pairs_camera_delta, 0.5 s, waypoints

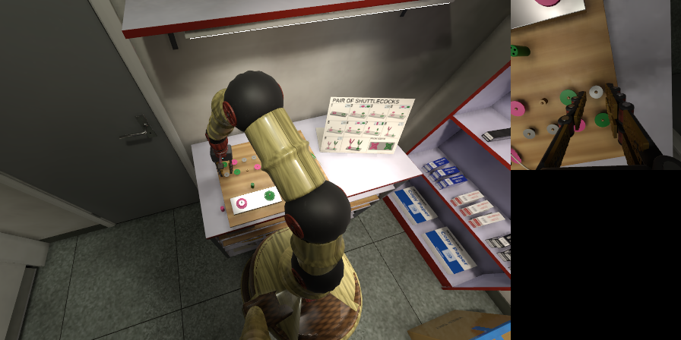R -149 5 982, 0 53 85, -99 10 -6, 34. Camera 901, 0 -52 -85

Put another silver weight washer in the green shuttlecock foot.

position x=+0 y=+11 z=+19 rotation rx=+0.1 ry=-0.1 rz=+0.0
